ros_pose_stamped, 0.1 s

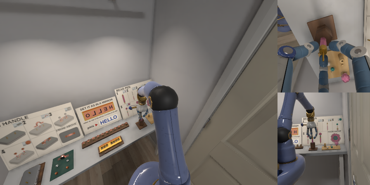R 534 20 117, 1 1 -100, 90 -44 0, 22, tips 0 -19 146, 17 10 147, -17 9 146. Base. Camera 27 135 729, 80 -14 -58, -18 -98 0
pose: {position: {x: 0.5341, y: 0.0204, z: 0.1170}, orientation: {x: -0.848, y: -0.530, z: -0.006, w: 0.001}}
gripper: {position: 0.0225}
thumb: {thumb_x: 0.0000, thumb_y: -0.0191, thumb_z: 0.1465}
index: {index_x: 0.0165, index_y: 0.0099, index_z: 0.1467}
middle: {middle_x: -0.0169, middle_y: 0.0094, middle_z: 0.1465}
base: {forward: 0.0000, left: 0.0000, turn_left: 0.000}

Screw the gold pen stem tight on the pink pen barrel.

pose: {position: {x: 0.5339, y: 0.0205, z: 0.1166}, orientation: {x: -0.839, y: -0.543, z: -0.006, w: 0.002}}
gripper: {position: 0.0223}
thumb: {thumb_x: 0.0000, thumb_y: -0.0184, thumb_z: 0.1464}
index: {index_x: 0.0162, index_y: 0.0101, index_z: 0.1467}
middle: {middle_x: -0.0170, middle_y: 0.0094, middle_z: 0.1464}
